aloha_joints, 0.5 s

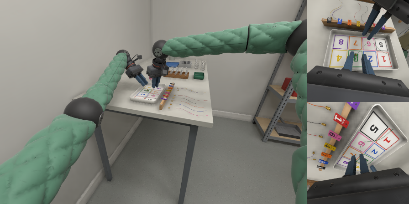R joints -50 131 53 101 104 -68 36, 831 -319 61, 27 4 -96, -15 99 0, 12. L joints 86 -21 -20 22 67 -116 87, 908 -280 53, -55 -47 -69, -65 76 0, 24. Torso joints 356. Camera 147 -39 343, 82 -32 -47, -37 -93 0
[1.494, -0.362, -0.346, 0.379, 1.176, -2.031, 1.515, 0.22, -0.872, 2.287, 0.931, 1.770, 1.809, -1.187, 0.634, 0.11, 0.356]

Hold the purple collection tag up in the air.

[1.506, -0.365, -0.351, 0.356, 1.175, -2.028, 1.501, 0.22, -0.864, 2.284, 0.931, 1.770, 1.814, -1.195, 0.630, 0.11, 0.356]
